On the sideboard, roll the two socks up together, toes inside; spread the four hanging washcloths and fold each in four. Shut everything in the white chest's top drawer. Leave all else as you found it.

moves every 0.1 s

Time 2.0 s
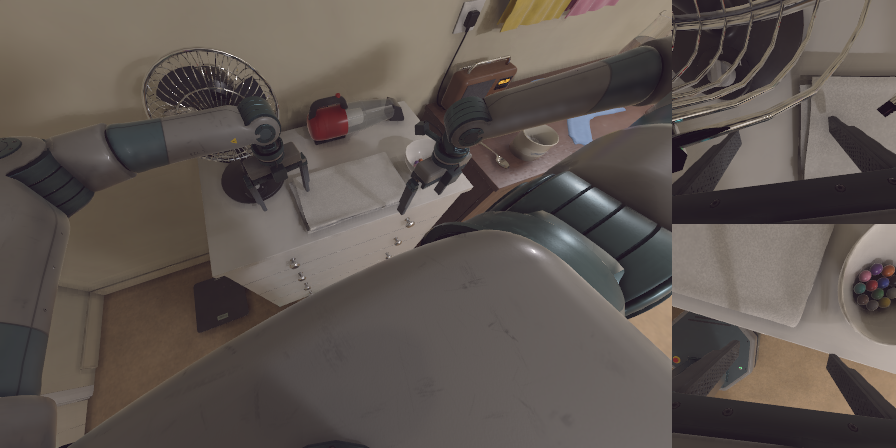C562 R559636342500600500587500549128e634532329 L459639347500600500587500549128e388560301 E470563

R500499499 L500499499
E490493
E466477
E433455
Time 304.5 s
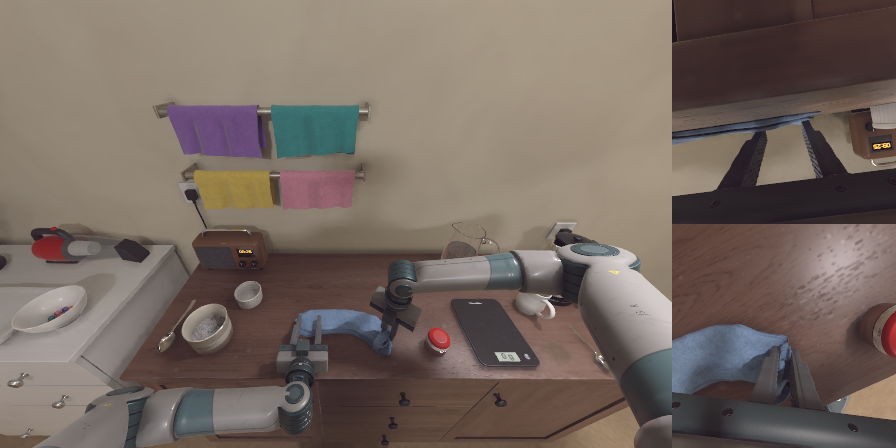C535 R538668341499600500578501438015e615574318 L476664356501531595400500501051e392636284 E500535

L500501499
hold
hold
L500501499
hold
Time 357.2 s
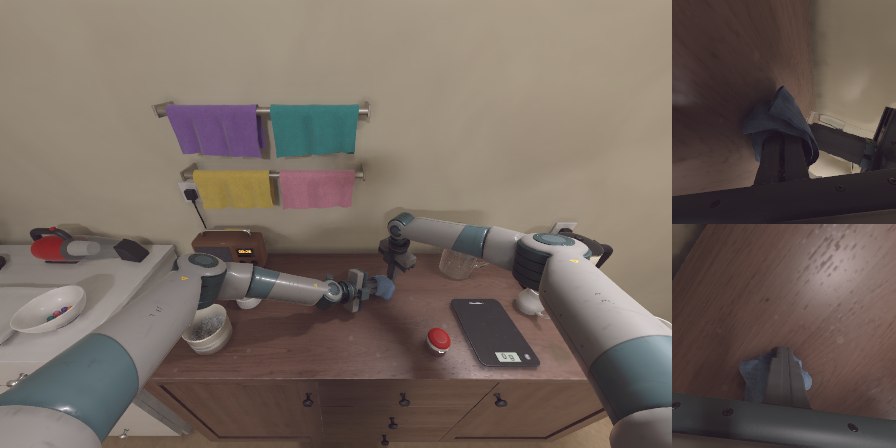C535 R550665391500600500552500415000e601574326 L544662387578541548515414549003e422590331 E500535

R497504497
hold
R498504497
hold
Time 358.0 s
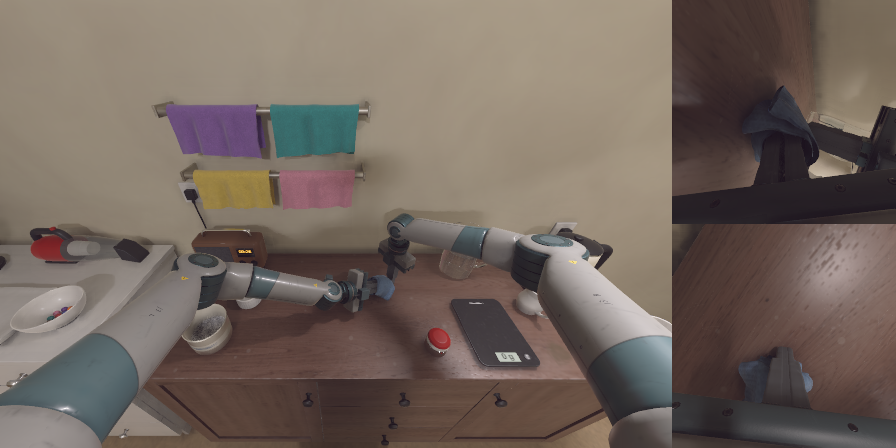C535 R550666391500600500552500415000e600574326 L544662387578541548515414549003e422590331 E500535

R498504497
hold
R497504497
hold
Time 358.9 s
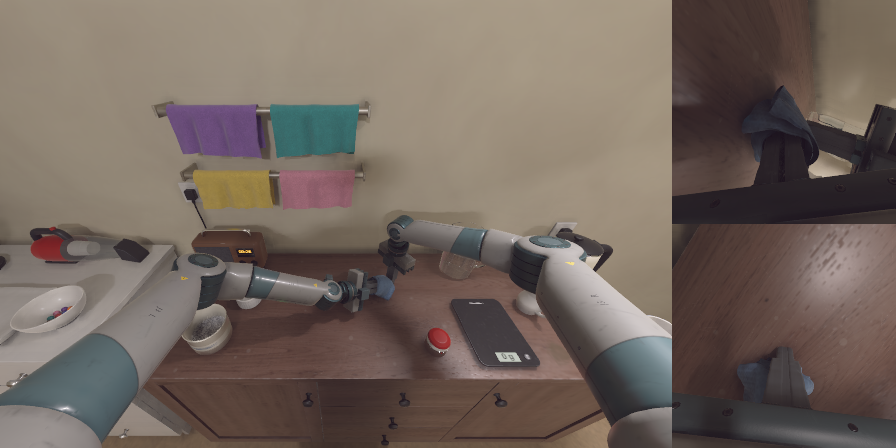C535 R550668391500600500552500415000e600575326 L544662387578541548515414549003e422590331 E500535

hold
R498502497
R498504497
hold
R497504497
hold
R498504497
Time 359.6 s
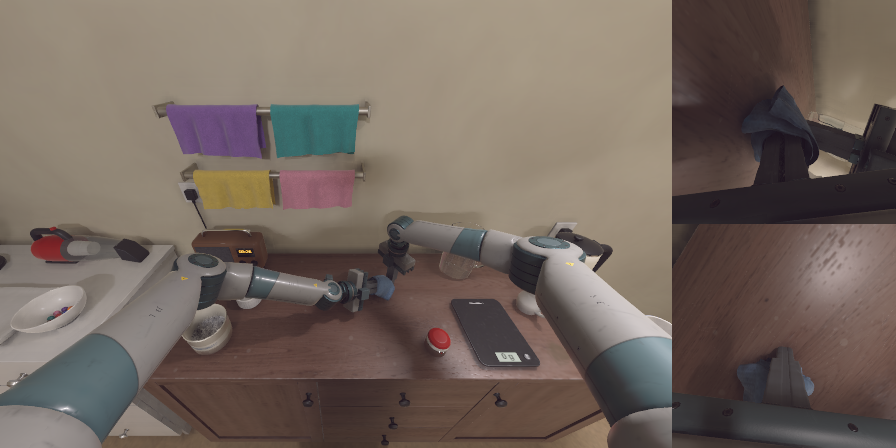C535 R550668391500600500552500415000e600576326 L544662387578541548515414549003e422591331 E500535

R498505497
hold
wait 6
L501496500501500499514
L500496499501500499513
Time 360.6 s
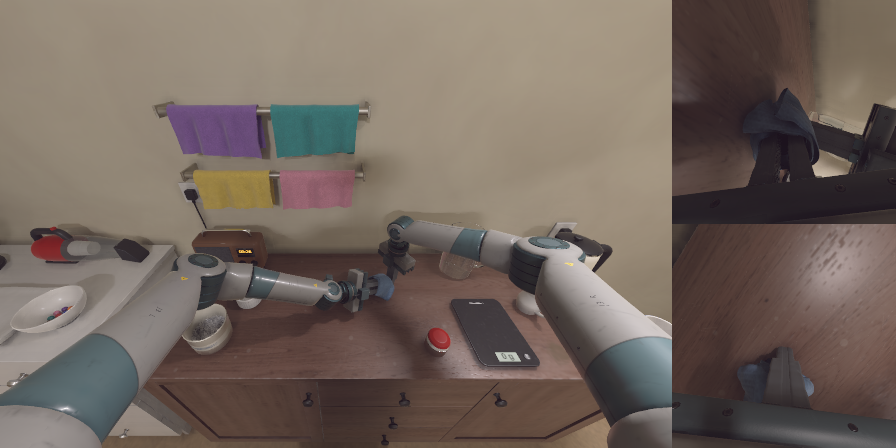C535 R550668391500600500552500415000e600576326 L544661387578541548515414549010e422591331 E500535

L500496499
hold
hold
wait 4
L499497499
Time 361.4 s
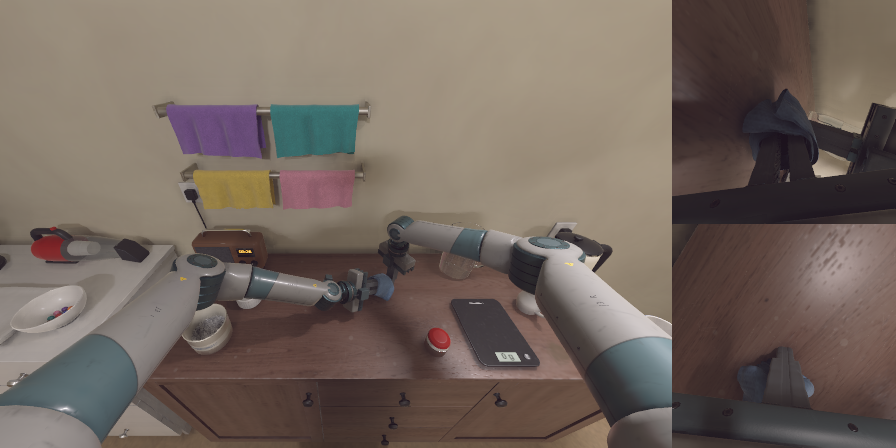C535 R550668391499600500552500415000e600576326 L544661387578541548515414549010e421591331 E500535

L498496498
L496495497
L495496497
L494496496
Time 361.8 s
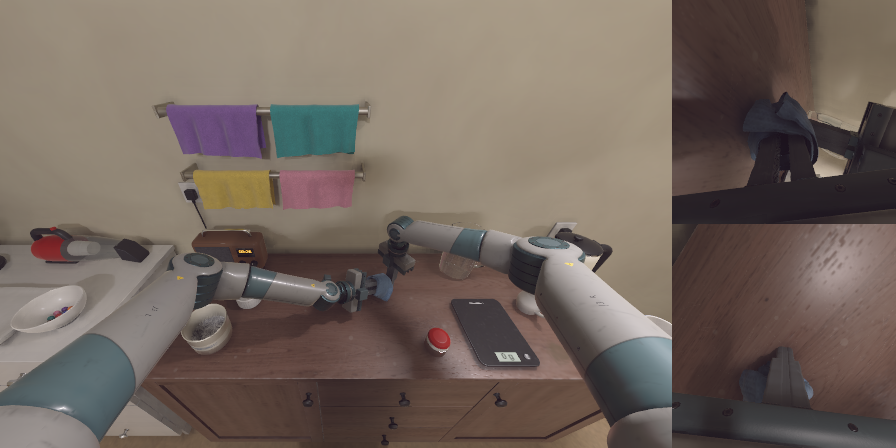C535 R550668391499600500552500415000e600576326 L542660386578540548515414549012e420590331 E500535

L493496496
L493495495
L493496496499500500500
L494496496
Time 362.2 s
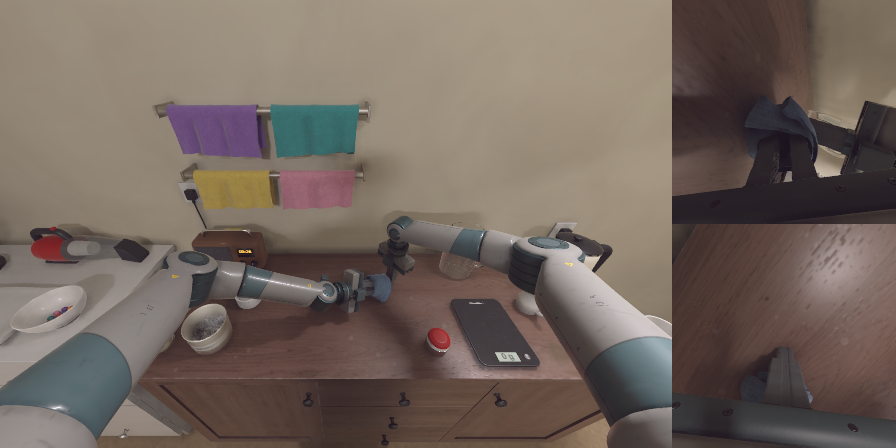C535 R549668391499600500552500415000e600576326 L540659385578541548515414549014e418589331 E500535

L495496497
hold
hold
hold
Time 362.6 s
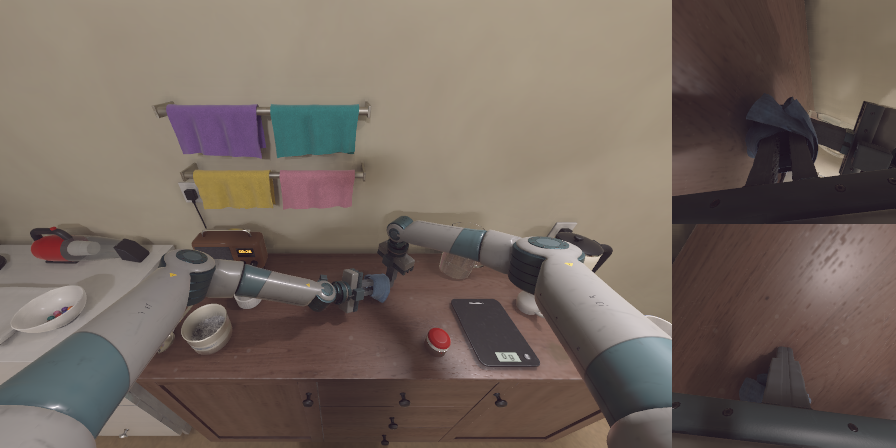C535 R549668391499600500552500415000e600576326 L539659385578541548515414549014e417588332 E500535

hold
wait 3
R500504498
L499498498500500499497
hold
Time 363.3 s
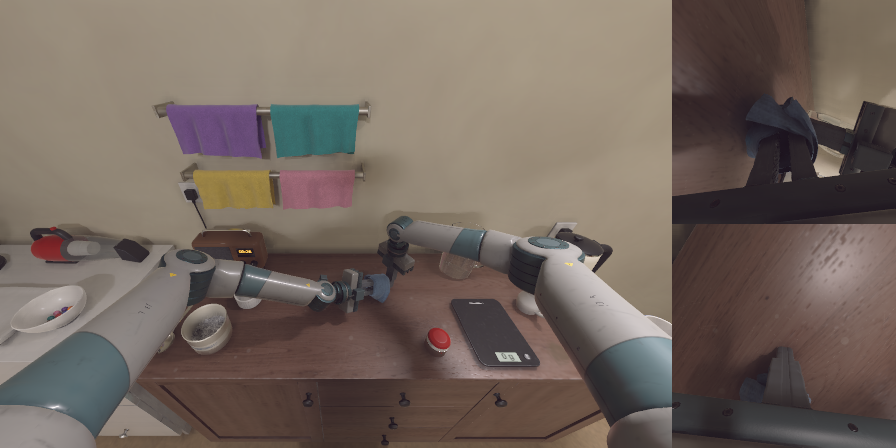C535 R549668391499600500552500415000e600576326 L539659384578541548515414549010e417588331 E500535

L497498497499500499500
L496498497498499498500
L495498496497499498500
L494498495497498498500
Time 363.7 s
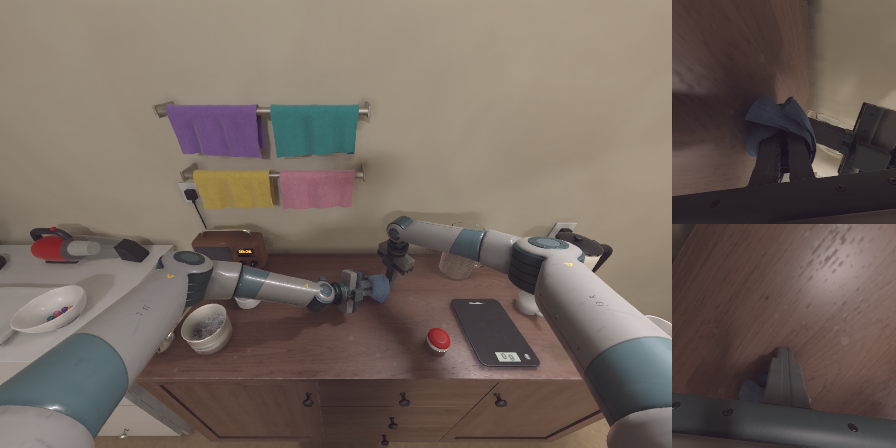C535 R549668391499600500552500415000e600576326 L538659384578541548513415551010e415588331 E500535

L494498495497498498503
L494498496497498497503
L494498496496499497500
L493498495496499497500
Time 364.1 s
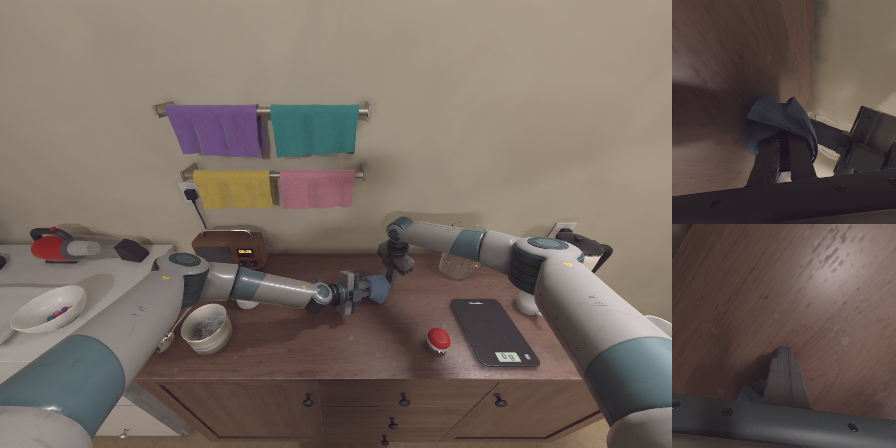C535 R549669390499600500552500415000e599576326 L537659383578541548509417555012e413589330 E500535

L493498496497499498500
L495499496498498498500
L497499497498499499500
hold
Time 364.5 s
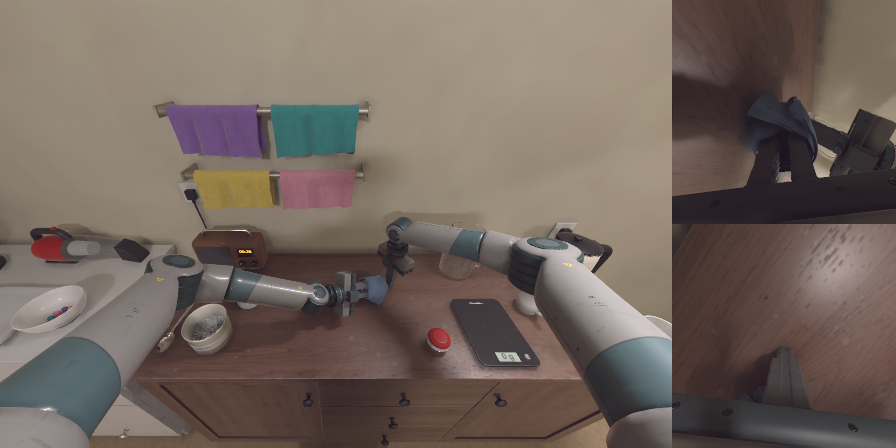C535 R549669390500600500552500415000e600576326 L535658381578540548506419558012e411589330 E500535

hold
hold
hold
hold
L500499500
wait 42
